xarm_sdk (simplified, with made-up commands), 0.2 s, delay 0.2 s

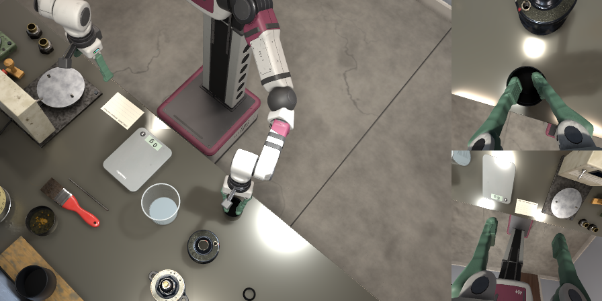R 527 18 1249, 0 0 -100, 0 -100 0, 100. L 507 525 944, 33 17 -93, 47 -88 0, 21. Camera 849 693 2321, -32 -21 -92, -65 76 5
right.set_servo_cartesian([527.0, 17.6, 1248.5, -180.0, -0.1, 0.0])
right.set_gripper_position(850)
left.set_servo_cartesian([506.6, 525.3, 944.1, 180.0, -21.9, 28.0])
left.set_gripper_position(180)

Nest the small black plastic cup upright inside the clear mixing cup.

right.set_servo_cartesian([527.1, 17.6, 1248.6, -180.0, 0.0, 0.0])
left.set_servo_cartesian([512.3, 519.1, 978.7, 179.8, -22.3, 26.7])
left.set_gripper_position(206)
